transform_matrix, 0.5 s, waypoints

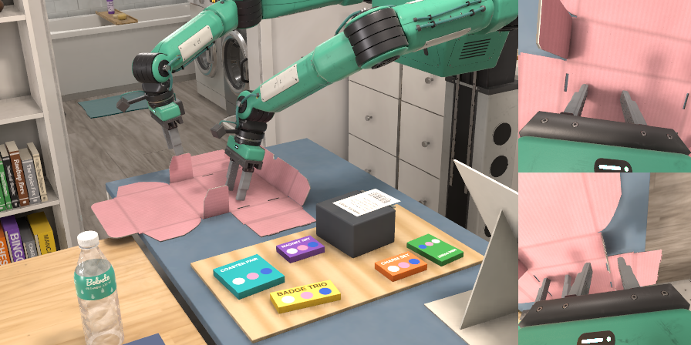R 749 -117 97, -17 0 -99, 2 -100 0, 44. L 657 37 17, 31 0 -95, 2 -100 0, 56. Base. Camera 1187 1378 676, -37 -84 -39, -90 42 -5
right matrix: 0.985 0.016 -0.172 0.749 0.016 -1.000 -0.004 -0.117 -0.172 0.001 -0.985 0.097; gripper: 0.044
left matrix: 0.949 0.020 0.315 0.657 0.020 -1.000 0.005 0.037 0.315 0.002 -0.949 0.017; gripper: 0.056
base: 0.000 0.000 0.000

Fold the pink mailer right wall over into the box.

right matrix: 0.984 0.016 -0.180 0.760 0.014 -1.000 -0.013 -0.115 -0.180 0.011 -0.984 0.063
left matrix: 0.952 0.014 0.307 0.656 0.015 -1.000 0.002 0.039 0.307 0.003 -0.952 0.007
